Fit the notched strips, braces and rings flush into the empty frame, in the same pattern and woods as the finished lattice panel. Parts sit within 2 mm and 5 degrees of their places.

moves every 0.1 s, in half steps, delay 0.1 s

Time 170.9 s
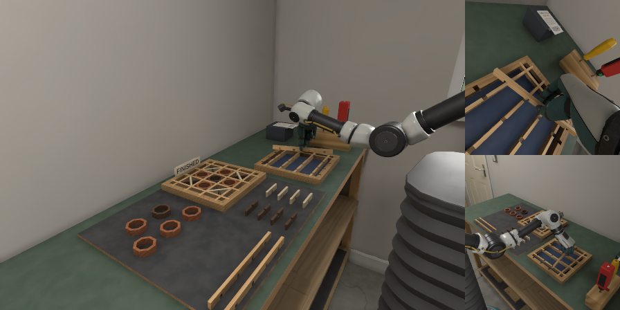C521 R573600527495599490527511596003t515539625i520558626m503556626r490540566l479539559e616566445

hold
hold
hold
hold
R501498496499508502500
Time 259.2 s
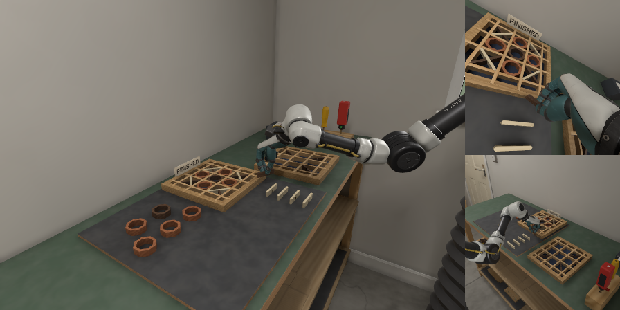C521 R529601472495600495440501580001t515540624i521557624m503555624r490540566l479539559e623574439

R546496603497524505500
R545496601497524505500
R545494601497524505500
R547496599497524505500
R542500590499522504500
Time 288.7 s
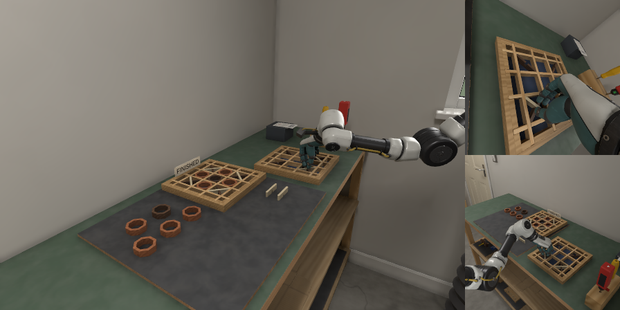C521 R571608497502600504472497596010t515534625i521557625m503561627r490540566l479539559e654575451

R498462473501490502500t500499499i501502500m502500499
R493470448498480501500i502502500
R489484424498470501500i502502500m502500499
R485492410498466501500i501502500
R485498402498462501500
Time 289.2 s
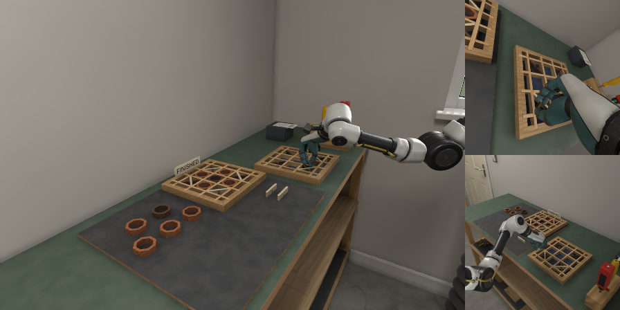C521 R569602485500600503457497590012t515533624i523559625m506561625r490540566l479539559e655577447

R483496401498462501500
R484496407498464501500
R485498410496464499500
R487498422496468499500
R490496438498476501500
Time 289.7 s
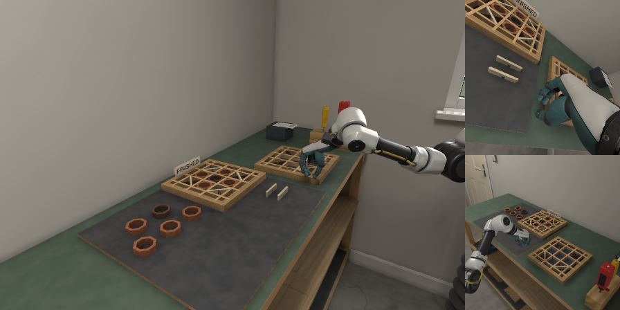C521 R565602461500600501429500571013t515533624i523561625m506561625r490540566l479539559e658580432

R494496460500484500500
R498496480
hold
hold
B501499501
B506495505
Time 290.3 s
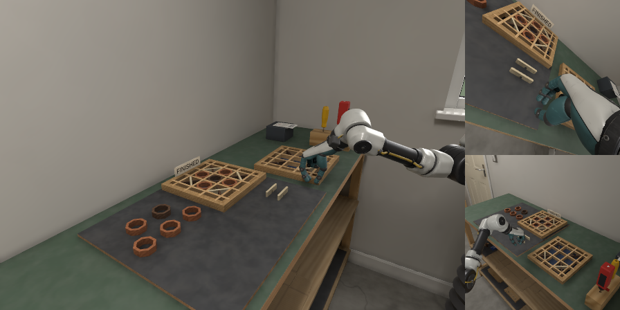C521 R564602454500600501423500564013t515533624i523561625m506561625r490540566l479539559e658579427

B517488513
B527481521
B532477526
B531477525
B526481520
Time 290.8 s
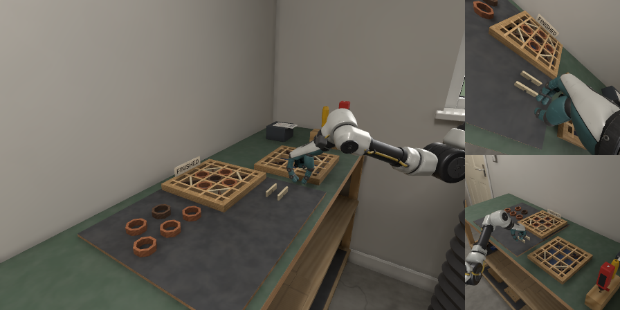C521 R550602453500600501419500559013t515533624i523561625m506561625r490540566l479539559e645579432

B514489511
hold
hold
hold
hold
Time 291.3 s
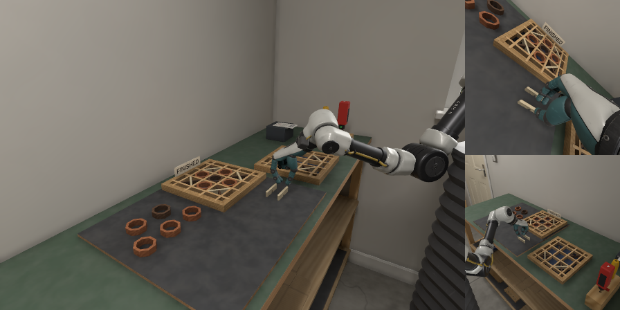C521 R541601452500600501417499556013t515533624i523561625m506561625r490540566l479539559e637580434

hold
hold
hold
hold
hold
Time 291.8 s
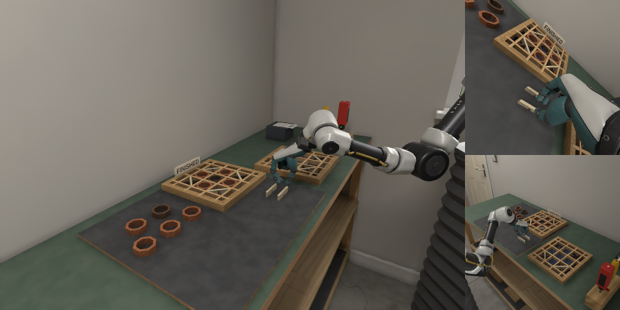C521 R540602452500600501417500556013t515533624i523561625m506561625r490540566l479539559e637579434

hold
R499510498
R497520497498500501500
R499516498
R501504498
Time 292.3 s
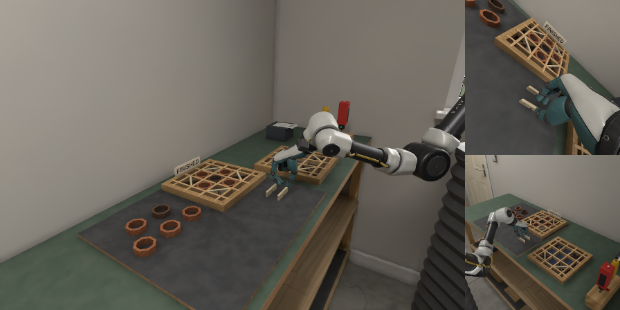C521 R540604452500600500417500556013t515533624i523561625m506561625r490540566l479539559e637580434

hold
R503496497
hold
hold
R501506498
R501514498
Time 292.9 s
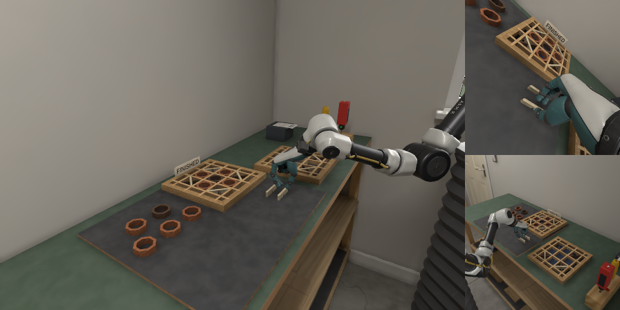C521 R540605451500600500417500556013t515533624i523561625m506561625r490540566l479539559e637580434

R501518498
R501516498
R502514499
R502510499
hold
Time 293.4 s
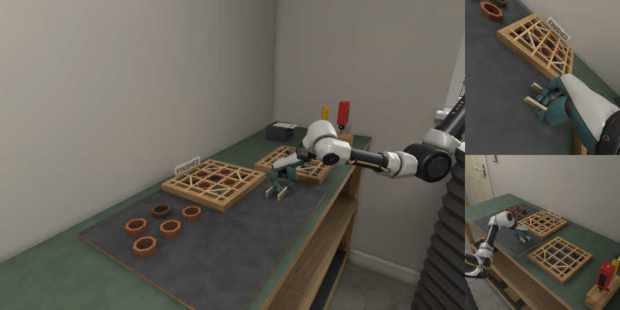C521 R540610451500600500417500556013t515533624i523561625m506561625r490540566l479539559e638581435

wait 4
R501496498
hold
hold
Rt501507500i498495499m499496500
hold
Rt501508499i499495499m499496500
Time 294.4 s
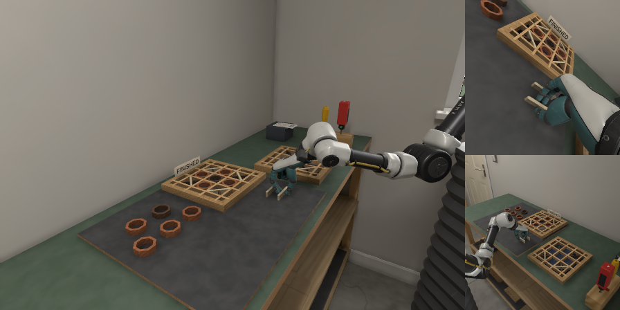C521 R540611451500600500417500556011t515534624i523559625m506560625r490540566l479539559e639581435

Rt501508499i499495499m499496500
Rt501511497i499494498m499496500
Rt501513496i499493497
Rt501515495m499495498
Rt501515495i500493497m500493497
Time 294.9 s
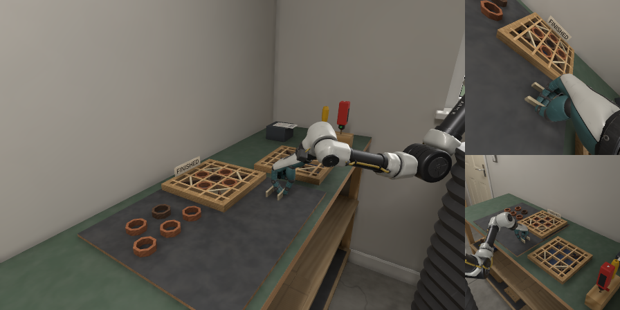C521 R540611451500600500417500556003t516539625i521556624m504557627r490540566l479539559e639581435

Rt501516494
hold
hold
R502480499500498500500
R502464506500496500500
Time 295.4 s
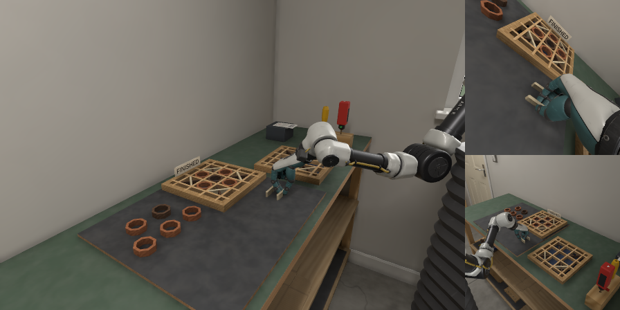C521 R540611451500600500417500556002t516540624i521557624m503556626r490540566l479539559e639581435

R503450524498490501500
R508450546496482501500
R511462570494474500500
R511480584493468498500
R511490591491466498500
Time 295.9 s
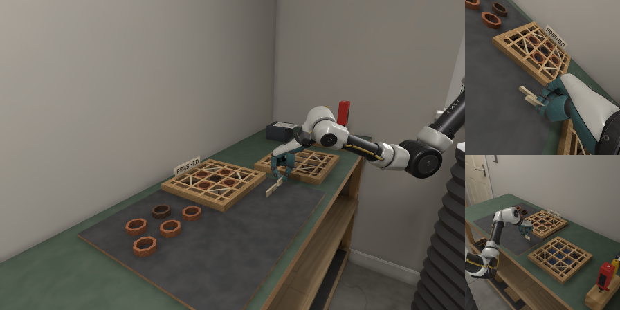C521 R541601460500600497411501545002t516540624i521557624m503556626r490540566l479539559e637581445

R511494591491466498500
R513494590491466498500
R513496590491464498500
R511496591491464498500
R510496589491466497500
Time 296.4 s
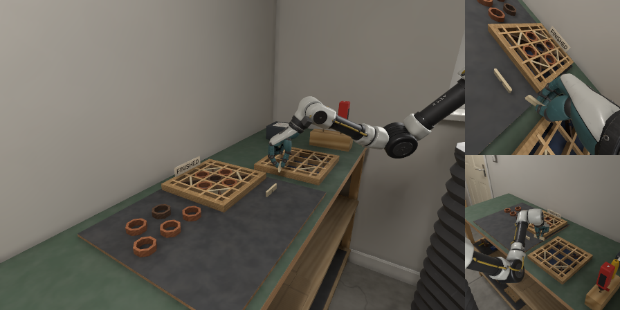C521 R543600485504599491401506515002t516540624i521557624m503556626r490540566l479539559e640576476

R510494589493466496500
R511494584493468496500
R511498576493470498500
R509504564495474497500
R507512544498482499500
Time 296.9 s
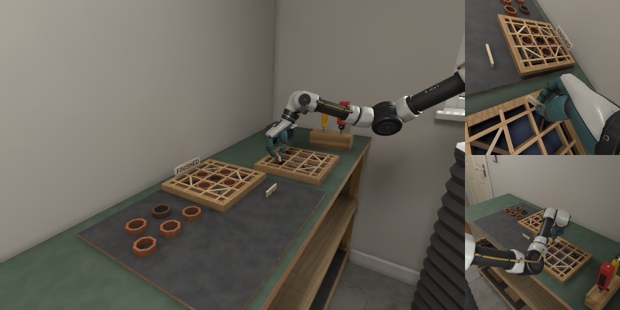C521 R545601508512598486402509484002t516540624i521557624m503556626r490540566l479539559e638562494

R504518522499490498500
R504512507
R502502499
hold
hold
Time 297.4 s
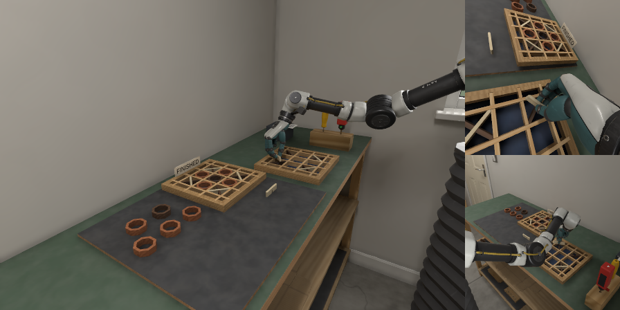C521 R545604515514598486404511475002t516540624i521557624m503556626r490540566l479539559e633557494

hold
R506496498499498502500
R508496498499496502500
R506502498499496502500
R503506497
R501506498
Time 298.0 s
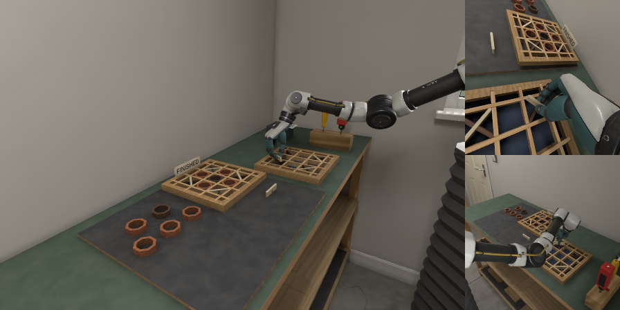C521 R546605515513598485404509473002t516540624i521557624m503556626r490540566l479539559e634557495

R502504499
R503502503
R504500505502500501500
R501498502507500502500
R501498498512500505500
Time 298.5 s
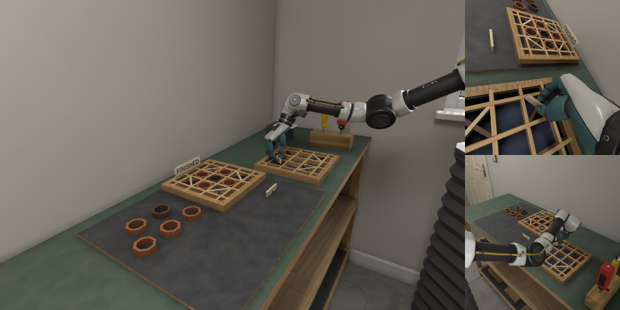C521 R545607516513598485404509473002t516540624i521557624m503556626r490540566l479539559e633557494

R505500494517500514500
R508498493522500523500
R513498494517500522500
R511498495508500514500
R505500496502500506500
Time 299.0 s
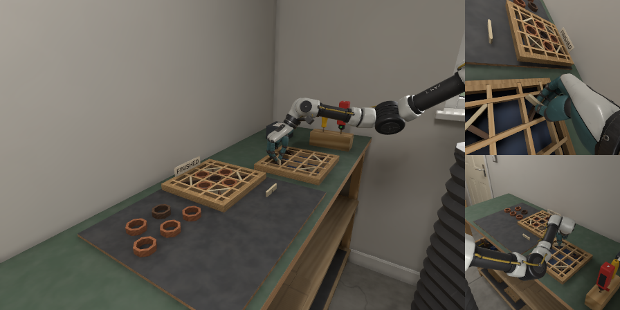C521 R546608515500600500403500474002t516540624i521558624m503556627r490540566l479539559e644564497

R501500496
R498500494
R498500494
hold
R501498498
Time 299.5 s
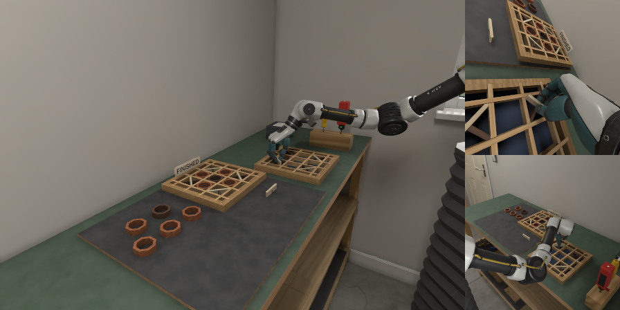C521 R546608515498600500403498474002t516540624i522557624m503556626r490540566l479539559e646564498

hold
hold
Rt500508497i500496498m501499499
Rt501500500i500500501m500499500
Rt500498500i500502500m499502500
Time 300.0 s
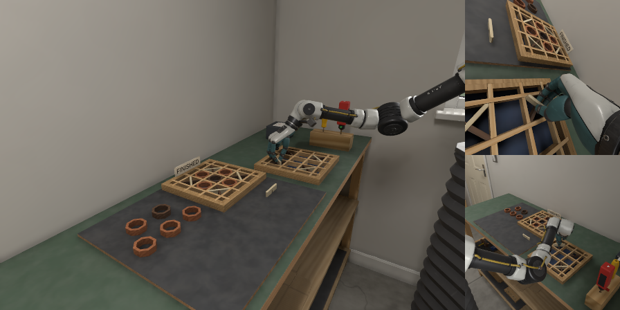C521 R546608515498600500403498474003t516540624i522558624m503557627r490540566l479539559e646564497

Rt500496500i500503500m499503500
hold
Rm500502500
Ri500498500
R501494498t500497501i500496500
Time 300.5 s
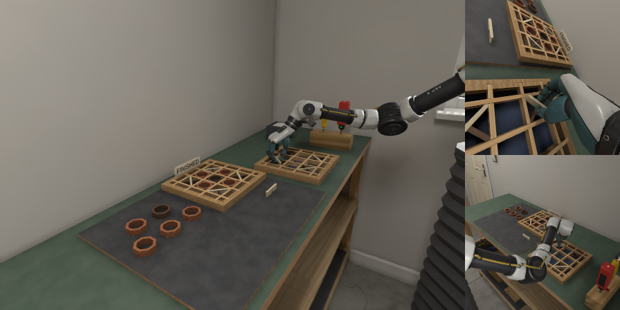C521 R546609515498600500403498474008t516537624i522561625m502560627r490540566l479539559e645564497

R503490497
R501484498
R500472494501502502500t499498500i501500500m501501499
R498462486501506502500i501502500m502501499
R493468462500516500500m502500499
